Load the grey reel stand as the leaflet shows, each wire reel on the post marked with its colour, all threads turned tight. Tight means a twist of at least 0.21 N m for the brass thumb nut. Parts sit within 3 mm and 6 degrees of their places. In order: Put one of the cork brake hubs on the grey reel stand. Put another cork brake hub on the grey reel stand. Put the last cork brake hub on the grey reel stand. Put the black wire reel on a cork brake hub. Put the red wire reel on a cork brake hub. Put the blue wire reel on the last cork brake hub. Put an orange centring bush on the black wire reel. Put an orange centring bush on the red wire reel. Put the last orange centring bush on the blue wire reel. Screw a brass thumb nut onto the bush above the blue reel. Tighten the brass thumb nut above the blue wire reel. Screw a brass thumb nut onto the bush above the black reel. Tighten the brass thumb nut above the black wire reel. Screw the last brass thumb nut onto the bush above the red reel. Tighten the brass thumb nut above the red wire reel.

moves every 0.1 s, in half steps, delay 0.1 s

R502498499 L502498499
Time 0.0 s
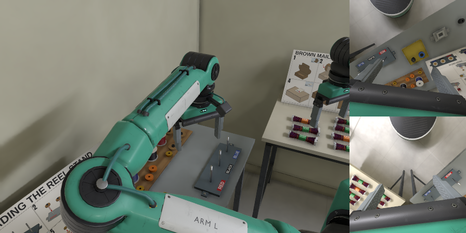C534 R615626427501600500408501461110e703585451 L511621401500600500409500459110e468581319

B501499503
B505497512
B510493523
B516490535
B520487546
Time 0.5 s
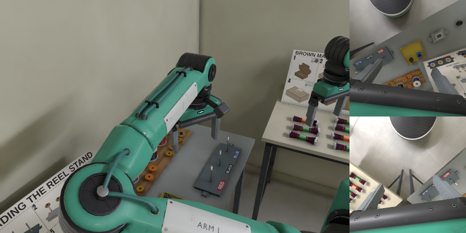C534 R609626431501600500411501455110e695585460 L507621398500600500411500454110e469581314

B524485555
B528483563
B531482570
B534481576
B535480579
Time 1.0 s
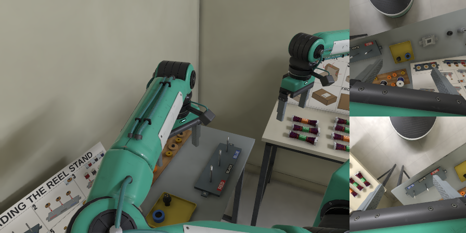C534 R585626442501600500424501435110e661585491 L494621386500600500425500434110e477581295

B536479581
B535479579
B535480577
B533481574
B530483567
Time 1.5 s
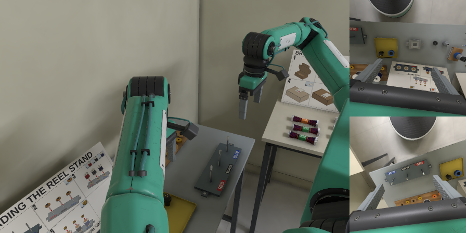C534 R553626448501600500446501416110e613585516 L482621368500600500447500415110e491581276

B527484561
B522486551
B517489541
B513492530
B508495518
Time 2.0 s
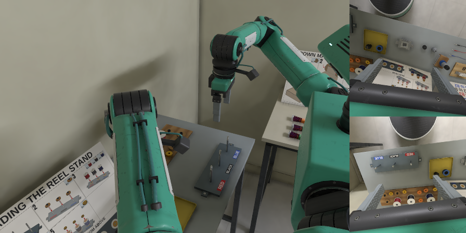C534 R533626446501600501461501408110e580585524 L477621355500600500462500407110e503581266

hold
hold
hold
hold
hold
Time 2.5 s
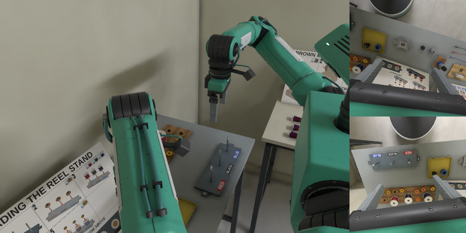C534 R532626446500600501462501407110e578585524 L477621354500600500463500407110e503581266

hold
hold
hold
R495510514
R485524532498500501500
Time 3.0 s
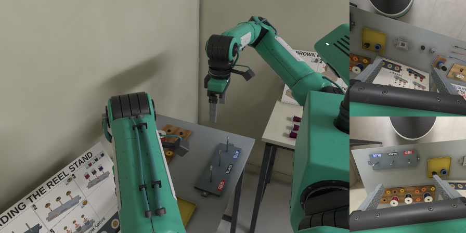C534 R532627447501600501462501407110e578585525 L477621354500600500463500407110e503581266

R472540558
R464552574498498501500
R460560582e527550527
R460562585501498502460e527546525
R458562583501498502460e523542520
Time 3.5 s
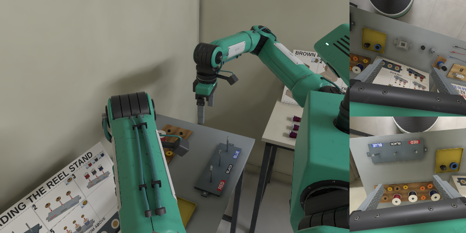C534 R522641465500600499464500407100e585598532 L477621354500600500463500407110e503581266

R457562584501498502460
R457560584501500502477
R457562584501500502500
R458562583501498502500
R458562583
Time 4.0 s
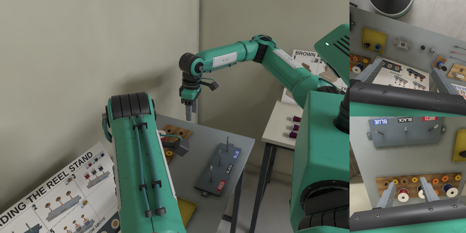C534 R510658488500600499465499406056e589608536 L477621354500600500463500407110e503581266

R457560584e497526502
R457560584501498502500e493524501
R456560583e489522499
R457560582
R457560582501498502500
